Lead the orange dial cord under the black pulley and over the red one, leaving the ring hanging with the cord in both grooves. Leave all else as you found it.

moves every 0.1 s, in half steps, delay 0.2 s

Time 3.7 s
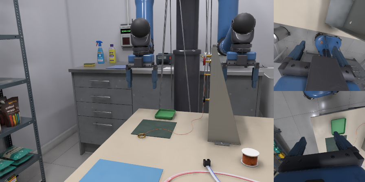C514 R506556466500600500595500469094e513517543 L599556455500600500405500531094e616521530

hold
B502498506
B508493520
B515487537
B520483550
B522481557
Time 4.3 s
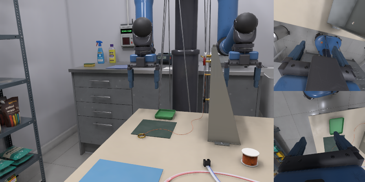C514 R509556462500600500596500473094e512517541 L602556455500600500404500527094e615521530

B522481557
B519484548
B513489533
B505495516
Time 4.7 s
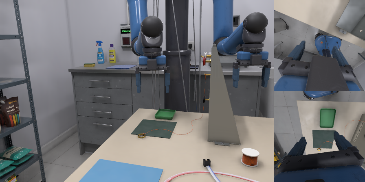C514 R517556445500600500599500490094e508517524 L610556454500600500401500510094e612521531

hold
hold
hold
hold
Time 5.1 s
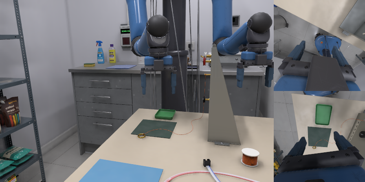C514 R521556442500600500600500494094e507517518 L614556455500600500400500506094e610521531

R498502496
hold
hold
hold
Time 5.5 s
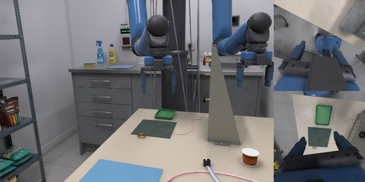C514 R521556442500600500600500494094e507517518 L613556455500600500400500506094e610521531

hold
R493504489500506500460
R483512470500516500460
R473520450500526500460
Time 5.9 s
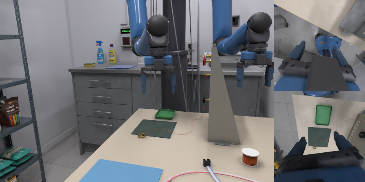C514 R521556442500600500600500493094e507517518 L613556455500600500400500506094e610521531

R467526435500532500500
R462528425500538500460
R460528424498540500500
R460528426498540500500
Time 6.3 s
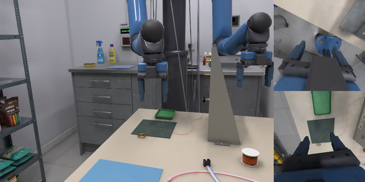C514 R514561430500600501596500473062e507513510 L613556455500600500400500506094e610521531

R463526431498536500500
R471518447498528500500
R480512464498520500500
R492506483
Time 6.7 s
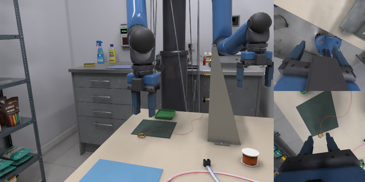C514 R506567414500600501584500446044e504505495 L613556455500600500400500506094e610521531

R498500496
hold
hold
R500514500
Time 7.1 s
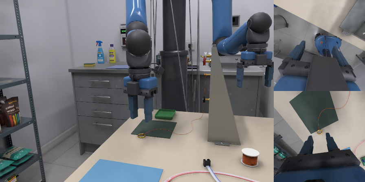C514 R504569410500600500581500441044e503501490 L613556455500600500400500506094e610521531

R500530496
R498546496
R498554496
R500550498
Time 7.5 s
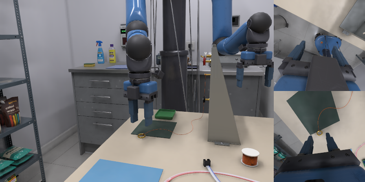C514 R504573410500600500581500441044e503501489 L613556455500600500400500506094e610521531

R500536498
R500522500
R500510500
R500510500500500500460
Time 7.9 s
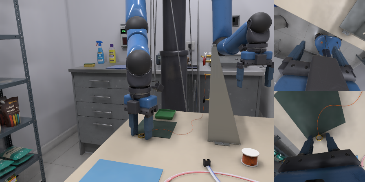C514 R504583409500600500581500441044e503497485 L613556455500600500400500506094e610521531

R500510500500500500460
R500510500500500500460
hold
hold
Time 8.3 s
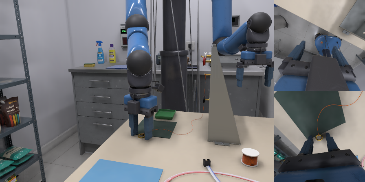C514 R504583409499600500581501441044e503495483 L613556455500600500400500506094e610521531

R506510495496500496469
hold
hold
hold
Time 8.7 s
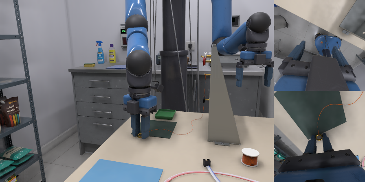C514 R503583410499600500581501441024e503495483 L613556455500600500400500506094e610521531

hold
hold
hold
hold
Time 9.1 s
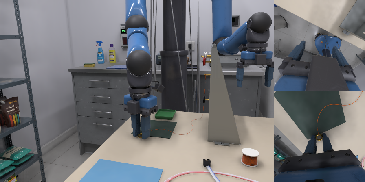C514 R504583409499600500581500441024e503495483 L613556455500600500400500506094e610521531

R502492502
R504472502500504496500
R511440505499510490500
R521418510498518480500
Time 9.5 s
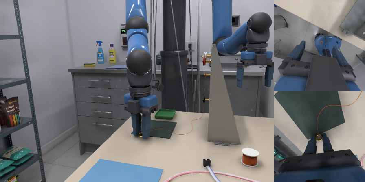C514 R504581409500600500581500441024e503497485 L613556455500600500400500506094e610521531

R532416515497526470500
R540424516498532464500
R542432516498536460500
R542434514496536460500
